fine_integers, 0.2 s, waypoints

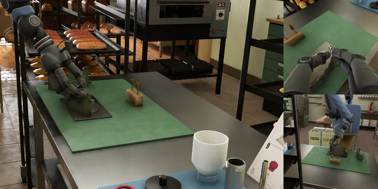R 676 -225 85, 42 -49 -76, -83 -55 -11, 4, tips 0 -12 177, 15 14 177, -15 15 178. Camera 149 -1361 495, 53 79 -31, 84 -55 4
67556,-22505,8526,23977,-13420,9503,412,0,-1182,17666,1517,1414,17733,-1517,1547,17822

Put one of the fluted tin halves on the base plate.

67525,-21692,11977,24068,-13331,9508,3337,0,-2982,17666,1517,2914,17833,-1517,2947,17822
